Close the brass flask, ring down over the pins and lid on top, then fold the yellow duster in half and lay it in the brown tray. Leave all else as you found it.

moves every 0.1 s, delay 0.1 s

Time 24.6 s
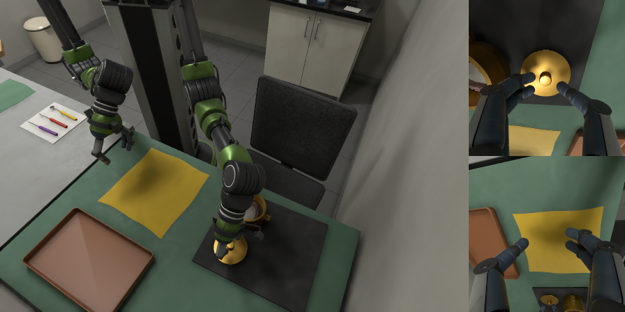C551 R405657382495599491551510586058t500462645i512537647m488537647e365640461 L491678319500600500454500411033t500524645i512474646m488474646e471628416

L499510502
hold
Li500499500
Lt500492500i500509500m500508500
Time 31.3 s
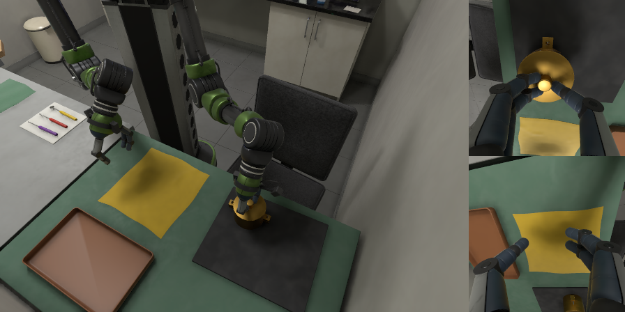C551 R405657382495599491551510586058t500462645i512537647m488537647e365639461 L505669344503600503454504411013t500515644i512482647m488488645e472636432

Lt500509500i500493499m500490500
Lt500512501i500492500m500488501
Lt500513502i500492500m500490502
Lt500512502i500497500m500495501
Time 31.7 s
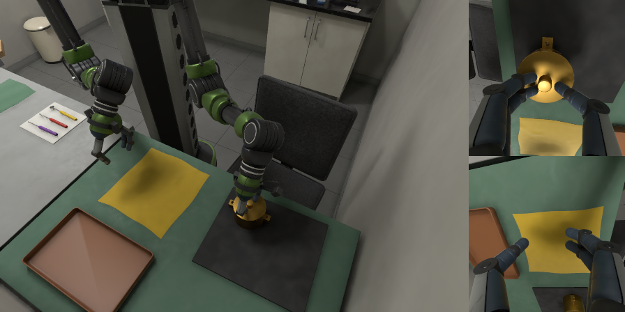C551 R405657382495599491551510586058t500462645i512537647m488537647e365639461 L505669344503600503454504411028t500522644i512475646m488478646e472636432

Lt500510502i500501500m500499501
L499494501t500510502i500499500m500498500
L498482501t500509502i500499500
L490475504500500500500t500508501i500497500m500496500
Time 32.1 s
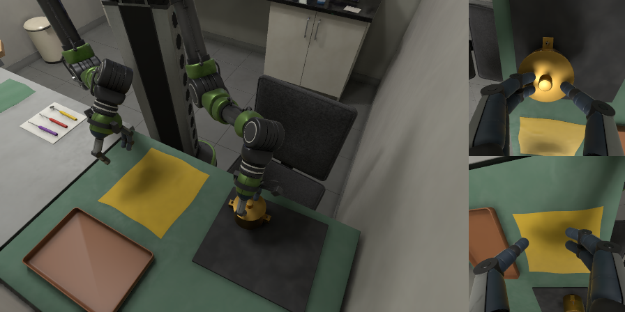C551 R405657382495599491551510586058t500462645i512537647m488537647e365639461 L505669344503600503454504411042t500533646i512474646m488474647e472636432

L476475508t500498500m500497500
L459483513499501501500t500497499i500496500m500496500
L445492517t500496499
L436499519499502501500t500500499i500496500m500496500
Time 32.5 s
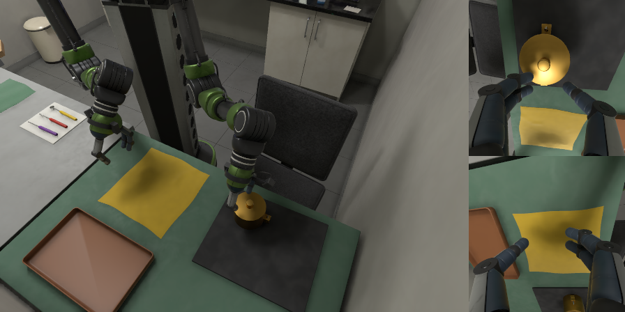C551 R405657382495599491551510586058t500462645i512537647m488537647e365640461 L497662347502600502453503412046t500534646i512470646m488470646e470637433

L432502520499502501500t500501500
L431503520499502501500t500503500i500496500m500496500
L431503520499502501500
L430504520499502502500t500504500i500496500m500496500
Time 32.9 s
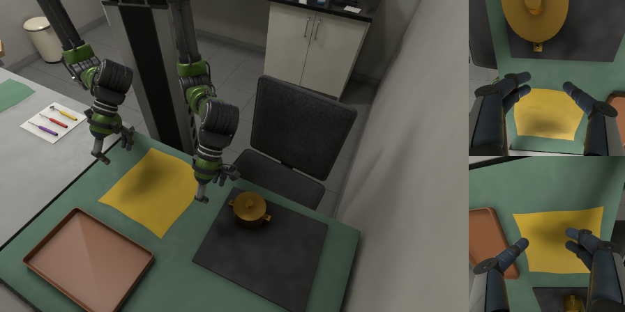C551 R405657382495599491551510586058t500462645i512537647m488537647e365639461 L476663352502600501452502413051t500535645i512466646m488466646e462641442

L430504521499502502500
L442503518
L462501512
hold
